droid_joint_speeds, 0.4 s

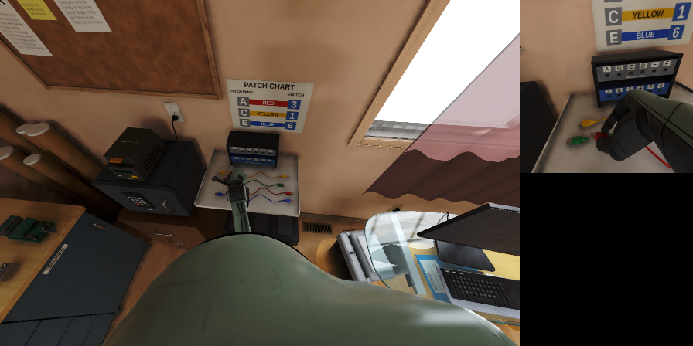R joints 3 -1 108 0 -56 53, 646 11 60, 43 46 -78, 73 -68 0, 1, tips 20 40 149, 21 69 150, 8 53 77, -14 50 69. Torso joints 785. Head -15 54. Camera 101 -19 826, 57 -16 -81, -26 -96 0

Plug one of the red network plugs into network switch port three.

[-0.16, 0.05, 0.00, -0.76, -0.19, 0.92, 1.00, 0.002, 0.013, -0.005, 0.003, -0.013, -0.007, 0.000, 0.004, 0.000, 0.000, 0.005, -0.002, 0.000, 0.00, 0.00]
